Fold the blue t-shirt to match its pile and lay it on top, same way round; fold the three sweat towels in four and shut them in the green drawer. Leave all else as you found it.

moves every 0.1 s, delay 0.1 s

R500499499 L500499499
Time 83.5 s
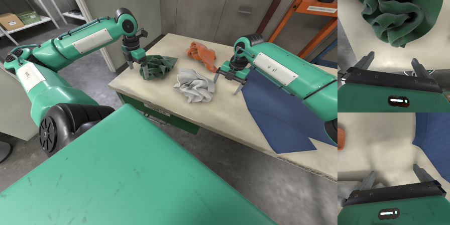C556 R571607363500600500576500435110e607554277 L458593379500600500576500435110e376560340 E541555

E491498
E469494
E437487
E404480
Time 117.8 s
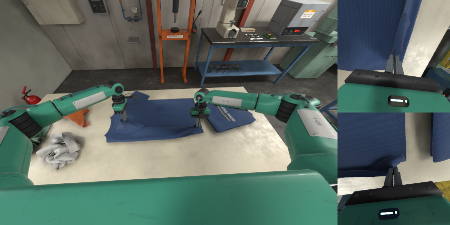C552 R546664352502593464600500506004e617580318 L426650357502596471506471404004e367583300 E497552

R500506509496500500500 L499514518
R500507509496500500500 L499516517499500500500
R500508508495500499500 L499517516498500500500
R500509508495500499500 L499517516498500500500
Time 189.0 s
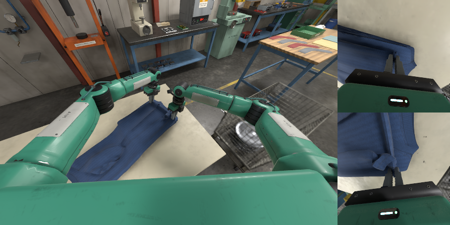C552 R504653360483597482567525570007e595595325 L464653399483597482567525570007e427579330 E497552

hold
hold
hold
R497502500501500499500 L496502499501500499500
R494504501502500498500 L493503500502500498500
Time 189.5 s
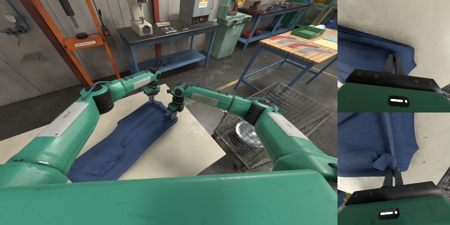C552 R504654360483597482568524570007e594595325 L463653399483597483567524570007e426579330 E497552

R493505501503500498500 L492504501503500498500
R494505501503500498500 L493504501503500498500
hold
L496502499
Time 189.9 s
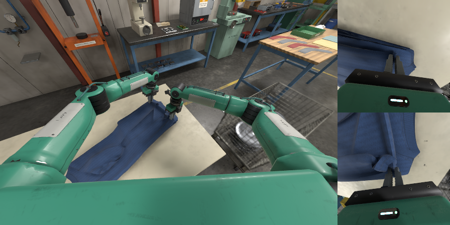C552 R502656361486598485568520570007e592595326 L462654400486598486568520570007e423580329 E497552

R499500499
hold
R499500500500500500540 L498502499500500500540
R501499501501500499540 L499501500501500499540
R502499502502500497540 L500501502503500498538
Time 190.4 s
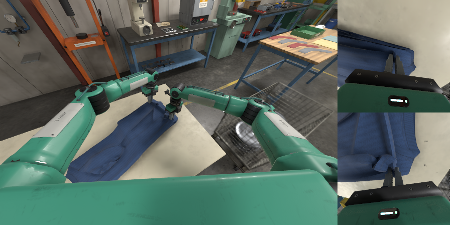C552 R502656361486598486568520570010e592595326 L461654400486598486568520570012e422580329 E497552

R503499503503500497500 L503501502504500497500
R504499504503500497500 L504502502503500497500
R504498503503500497500 L504501503503500497500
R504496503504500497500 L504498502503500497500
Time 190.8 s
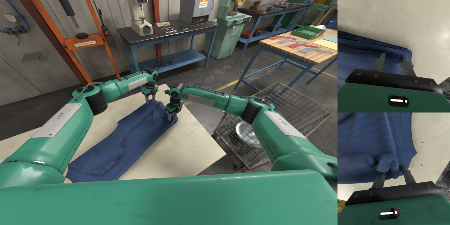C552 R503655363490599489569515571050e592594327 L463654401490599490569514571049e420580329 E497552

R503490503504500496500 L503491502504500496500
R503482502504500496500e498485507 L503484502505500495500
R503478502505499495500e499484507 L502480502505500495500
R504478500505500495500e499487505 L501479500504500496500
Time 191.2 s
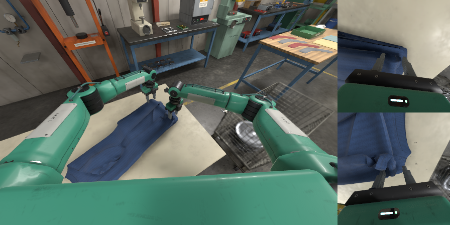C552 R504651364496600495570507572050e592590328 L464651403496600496570506572050e415579327 E497552

R504477492 L489477493
R505476482 L477475485501500499500
R505475477 L470475481e462488490
R505474477 L469474480e464486489
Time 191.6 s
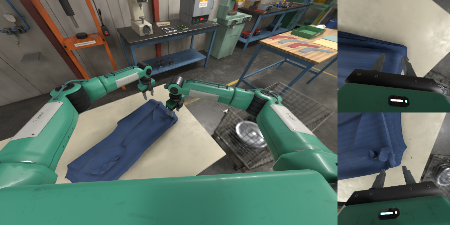C552 R507641361500600500570500572050e594585329 L459641400499600500570500572050e404575325 E497552

R506475478 L470474480
R506477479 L473476482
R504486487 L484485489
hold
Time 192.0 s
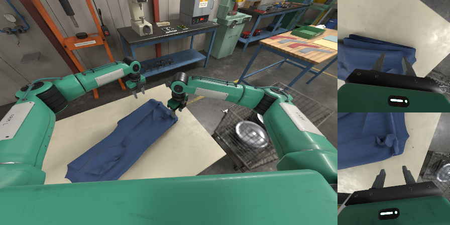C552 R509630351500600500570500572050e600581328 L447630392500600501570500572050e388569319 E497552

hold
R501500500
hold
hold
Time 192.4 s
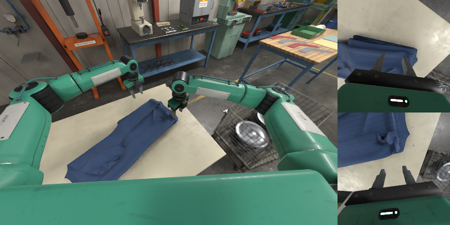C552 R510629351500600499570501572050e600580328 L445629391500600500570500572050e386568319 E497552

R500499498 L499498498
R501499498 L499498498
L499499498
hold
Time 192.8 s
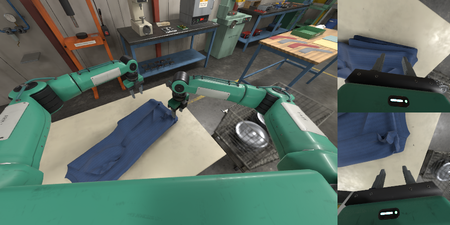C552 R510629350500600499570501572050e600580328 L445629391500600500570500572050e386568319 E497552

R500499499
hold
B498503503
B492511512
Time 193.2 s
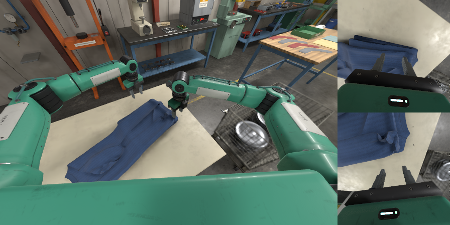C552 R510629350500600499570501572050e600580328 L445629391500600500570500572050e386568319 E497552

B484522525
B477532537
B471540547
B466545553
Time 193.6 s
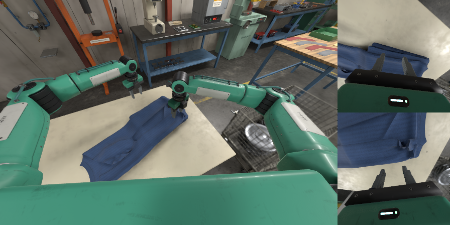C552 R509629350500600499570501572050e603580327 L444629390499600500570501572050e388568321 E497552

B464547556
B464546555
B467542551
B473536543
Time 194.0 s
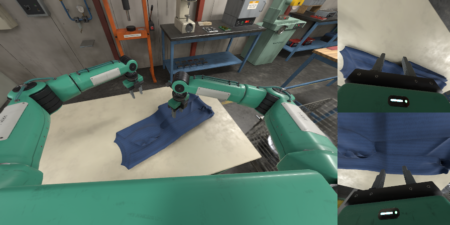C552 R510629350500600499570500572050e605580328 L445629391500600500570500572050e391568322 E497552

B480528534
B488517521
B495506508
hold
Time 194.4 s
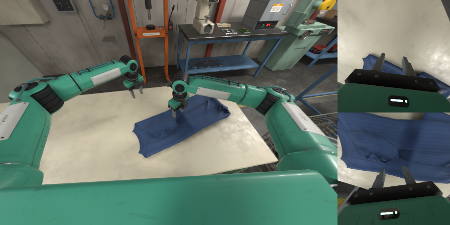C552 R511629351500600499570500572050e603580329 L446629391500600500570500572050e389568320 E497552

hold
hold
hold
hold
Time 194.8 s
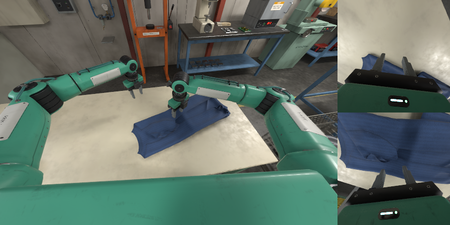C552 R510629350500600499570501572050e600580328 L445629391500600500570500572050e385568318 E497552

hold
hold
R489505488503503502497 L500505488500503500497
R476511476505506504500 L498510476500506500500
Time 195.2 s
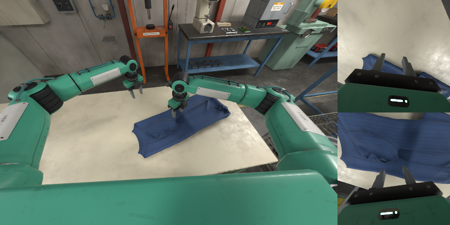C552 R509630350499600500570500571048e600580328 L445629390500600500570500571049e386568318 E497552

R470512471506506504500 L497512472500506500500
R470512472506506504500 L498511472500506500500
R471513473506506504500 L499512473500507500500
R472513474506506505500 L498513474500507500500
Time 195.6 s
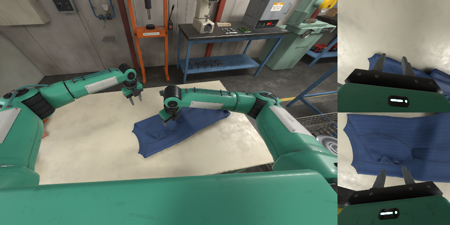C552 R497635338494599509577499564047e594587329 L444635379500600500577500564047e379571314 E497552

R473513474506507505500 L498512474500506500500e488504490
R472512473506507504500 L499512473500506500500e489502491
R472512473506506504500 L499512473500506500500
R472512474506506505500 L499512473499506500500
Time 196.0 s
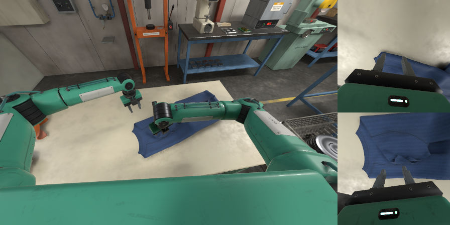C552 R484641327489597519583498556047e583595329 L443641367500600501583500556047e373573309 E497552

R473513473506506505500 L498511473499507500500
R474512473506506504500e469516496 L499512473500507500500
R474512475506506504500 L499513474500506500500
R476513479505505503500 L500513477500505500500
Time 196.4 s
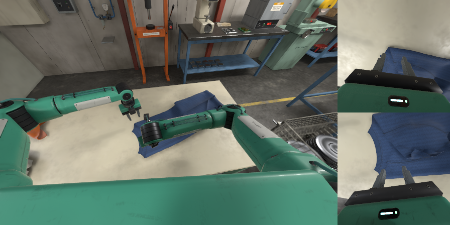C552 R472647315485594530588499547047e570603327 L443647356500600500588500547047e368576304 E497552

R483515487503503502500 L501514482
R489516494 L502515487
R491517497 L503516489
R491517498 L503517489
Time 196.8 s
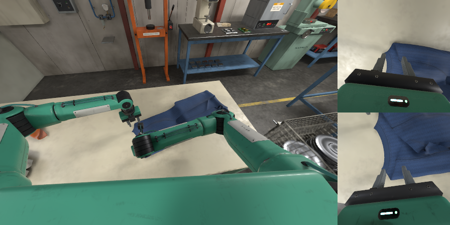C552 R464654311484593534590500544047e561610324 L443654349500600500590500544047e366579301 E497552

R491517498 L503517488
R491515498e493504497 L502515489e501505499
R495509498 L502508493
L501502498
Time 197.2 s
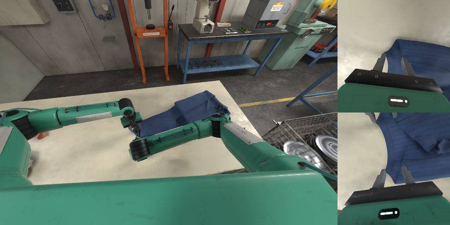C552 R460661310484593534590500544047e557613322 L444661344500600500590500544047e366582300 E497552

hold
hold
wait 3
R501499500 L501499500
hold
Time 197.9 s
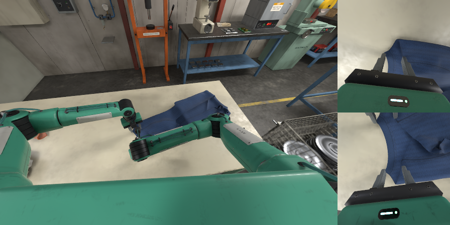C552 R460662310484593534590500544047e557613322 L443662344500600500590500544047e366582299 E497552

hold
hold
R501502500 L501501500500500499500
R501505501500500499500 L501504501501500499500
R501505501501500498500 L500505501501500499500
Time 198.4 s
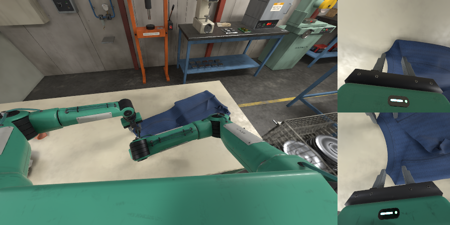C552 R460663310484593534590500544047e557613322 L444662345501600500590499544047e366583299 E497552

R500505501 L501505501501500498500
R500505501501500499500 L501505501
R501505501501500498500 L501505501501500499500
hold
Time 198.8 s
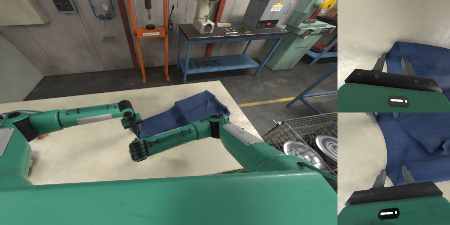C552 R460665311486593535590497544047e556614321 L444665346503600501590497544047e366584299 E497552

hold
hold
R501501501500500500497 L501502500500500500497
R502502501 L501502500500500500508
R502502500500500500497 L502502500
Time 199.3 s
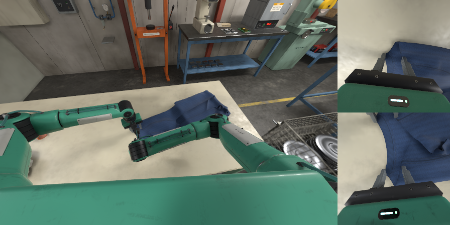C552 R460665312487593535590496544044e555613322 L444665346503600502590497544047e366584299 E497552

R503501500 L502502500500500500497
R503501501500500500497 L502502500
R503502501 L503502500
R503502500500500501497 L503502500500500500497
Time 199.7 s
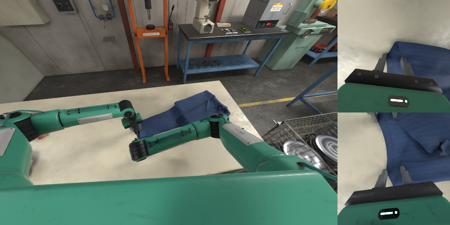C552 R460665312487593535590496544038e556613322 L444665347503600502590497544042e366584299 E497552

R503502500 L503502500
R503502501499500500497 L502502500500500500497
L502502500
R503502501500500500497 L503502500500500500497
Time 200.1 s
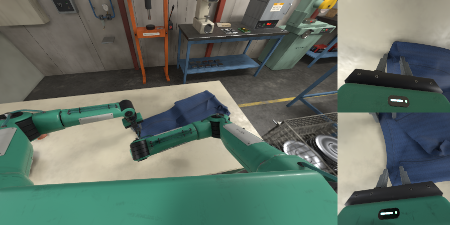C552 R461665312487593535590496544033e557613322 L445665347503600502590497544036e367585300 E497552

hold
R503502500500500500497 L503502500500500500497
R503502500
R503502501500500500497 L503502499500500500497
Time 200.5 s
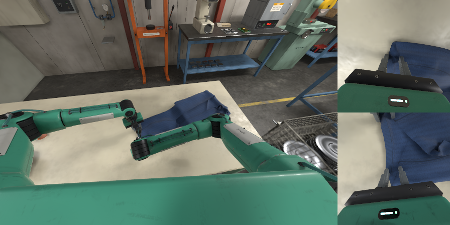C552 R462665313487593535590496544027e557613322 L445665348503600502589496544031e367585300 E497552

L503502500
R503502500500500500497 L503502500500501500497
R503502501
R503502501499500500497 L502502499500500500497
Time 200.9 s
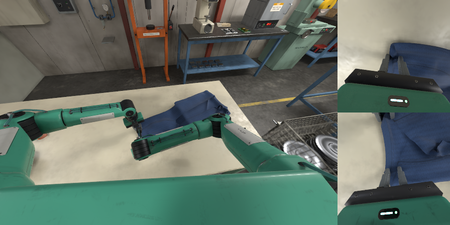C552 R462665313487593535590496544022e558613322 L446665348503600502590496544025e368585301 E497552

L503502500
R503502500500500500497 L503502500500500500497
R504502501
R503502501500500500497 L502502499500500500497
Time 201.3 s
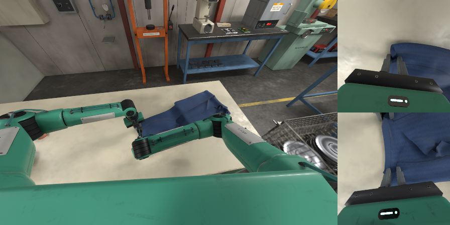C552 R463665313487593535590496544016e559613322 L447665348504600502590496544020e368585301 E497552

R503502501 L502502500
R503502500500501500497 L502502500499500501497
R503502501 L503502500
R502502500500500500497 L502502499500500500497
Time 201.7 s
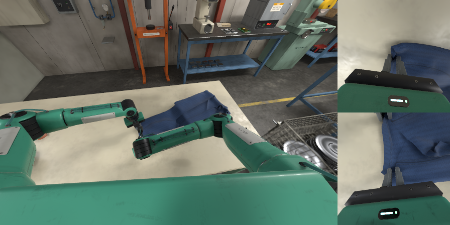C552 R464665314487593535590496544010e559613322 L448665349503600502590496544014e369585302 E497552

R503502500 L502502499
R502502500500500500497 L501502499500500500497
hold
L500502499499500501497
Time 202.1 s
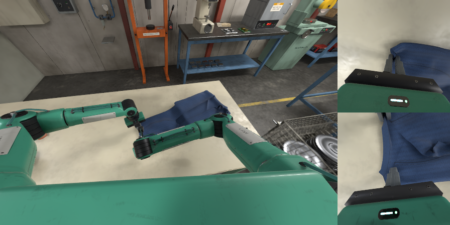C552 R464665314487593535590496544000e560613322 L448665349504600502590495544009e369585301 E497552

hold
hold
L500502499500500500497
hold
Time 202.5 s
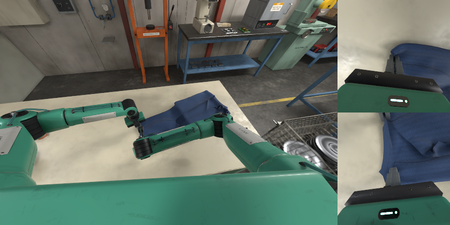C552 R464665314487593535590496544000e560613322 L448665349504600502590496544004e369585302 E497552

hold
hold
R501502499499500500540
R501499499498500500540e502497502 L500502498500500501504
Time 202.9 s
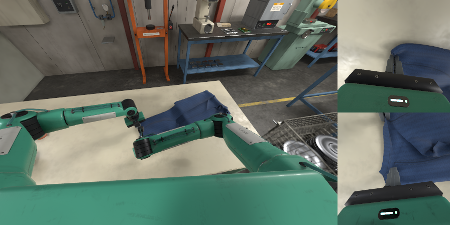C552 R464665314487593535590496544010e560613322 L448665349504600502590496544003e369585302 E497552

R501496499496500501540e502496503
R500494499495500501500
R500492499496500500500
R500493499496500500500
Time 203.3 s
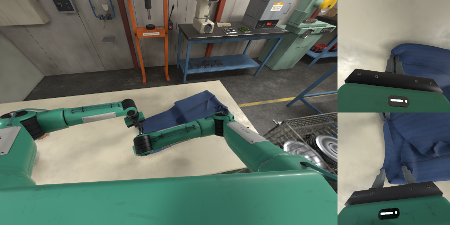C552 R464663314487595530590499544050e560612323 L448665349504600502590496544004e369585301 E497552

R499495499497500500500
R499497499
R498499498
R498499498
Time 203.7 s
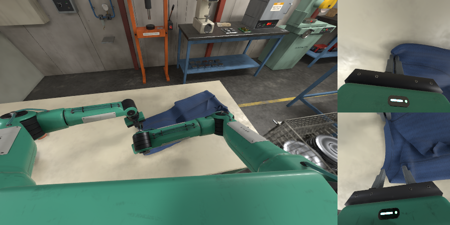C552 R463661313487595527590500544050e560611323 L448665349504600502590496544004e369585301 E497552

R499499498
R500500499
hold
hold
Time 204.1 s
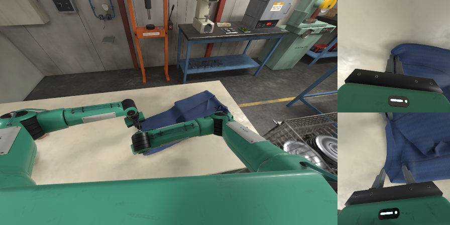C552 R463662313487595527590500544050e559611323 L448665349504600502590496544004e369585301 E497552

hold
R500501500
R500504502501500499500
R500505503502500498500
R500504503502500498500
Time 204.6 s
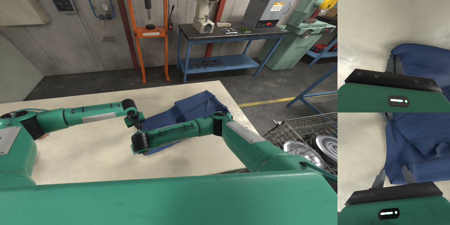C552 R462663314488595528590498544050e559611323 L448665349504600502590496544004e369585301 E497552

R500504503502500499500
R501504503502500499500
R501504502502500498500
R500504502502500498500
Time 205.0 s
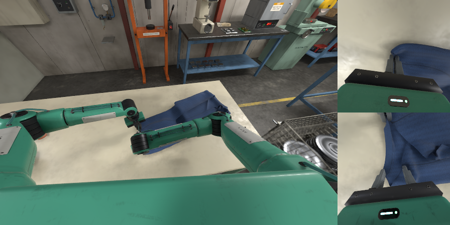C552 R462665315490595531590495544050e557611323 L448665349504600502590496544004e369585301 E497552

hold
hold
R501503501500500500497
R502503501
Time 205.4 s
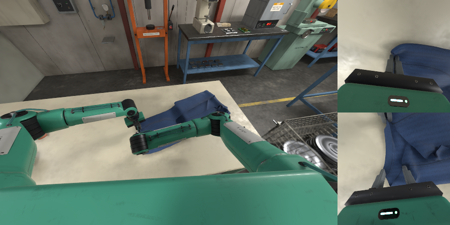C552 R462665316491594532590494544049e556611323 L448665349504600502590496544004e369585302 E497552

R503503501501500499497
hold
R503502501500500499497
hold
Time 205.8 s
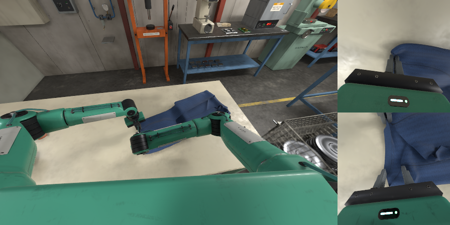C552 R462665316491594532590494544042e557611323 L448665349504600502590496544004e369585302 E497552

R503503501500500499497
R503502500
R504502500500500500497
hold
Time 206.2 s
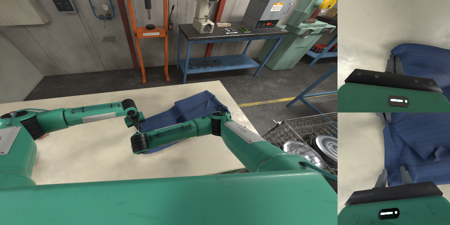C552 R463665317491594532589494544036e557611323 L448665349504600502590496544004e369585302 E497552

R503502500500501499497
R503502501
R503502501500500500497
hold
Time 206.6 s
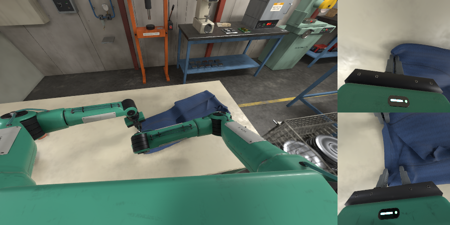C552 R463665317491594532590494544031e558611323 L448665349504600502590496544004e369585302 E497552

R503502500501500499497
R503502500
R503502500500500500497
hold
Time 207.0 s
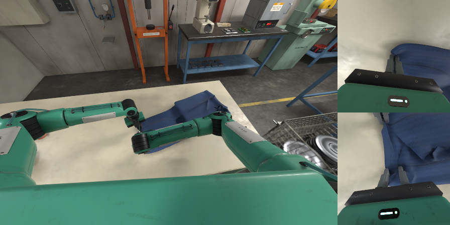C552 R464665317491594532590493544026e558611323 L448665349504600502590496544004e369585302 E497552

R504502501500500500497
hold
R503502500500500499497
R503502500
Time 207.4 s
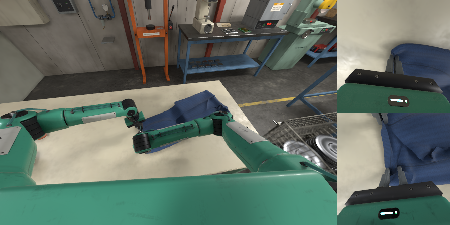C552 R464665317491594532590494544021e559611323 L448665349504600502590496544004e369585302 E497552

R503502501500500500497
hold
R503502500500500500497
R503502500
